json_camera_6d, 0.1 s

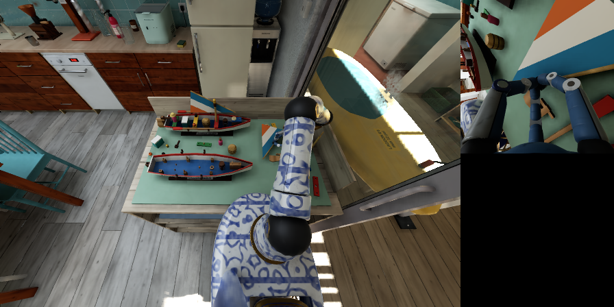R 252 -67 854, -71 39 59, 71 41 57, 4, tips 0 -7 142, 11 3 144, -11 2 144. Base. Head 0 57. Camera 1593, 0 -55 -84
{"arm": {"position": [0.252, -0.067, 0.854], "rotation": [0.020, -0.825, 0.565, 0.708, 0.411, 0.575], "gripper": 0.004, "thumb": [0.000, -0.007, 0.142], "index": [0.011, 0.003, 0.144], "middle": [-0.011, 0.002, 0.144]}, "base": [0.000, 0.000, 0.000], "head": [-0.003, 0.993]}

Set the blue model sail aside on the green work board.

{"arm": {"position": [0.268, -0.046, 0.821], "rotation": [-0.155, -0.831, 0.534, 0.753, 0.251, 0.609], "gripper": 0.000, "thumb": [0.000, -0.005, 0.141], "index": [-0.001, 0.000, 0.138], "middle": [0.001, -0.001, 0.137]}, "base": [0.000, 0.000, 0.000], "head": [-0.003, 0.993]}
